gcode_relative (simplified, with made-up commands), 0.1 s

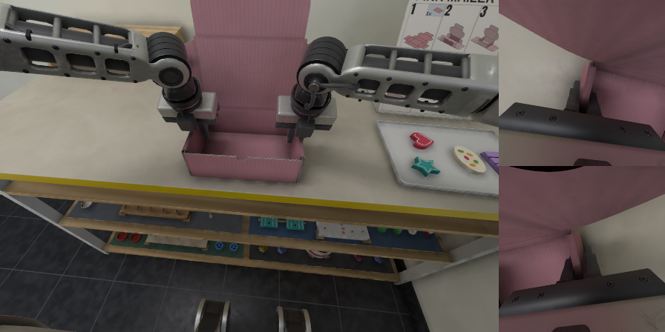R 497 -73 31, 31 0 -95, 1 -100 0, 15. L 495 159 32, 31 0 -95, 0 -100 0, 9. Base. Head 5 50. Camera 116 7 366, 64 6 -77, 9 -100 0

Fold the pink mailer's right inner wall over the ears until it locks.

T1 G91 G1 X0.0 Y0.5 Z0.0 A0.1 B0.1 C-0.2 S14.3
T2 G91 G1 X0.0 Y0.0 Z0.0 A0.0 B0.0 C0.0 S0.0
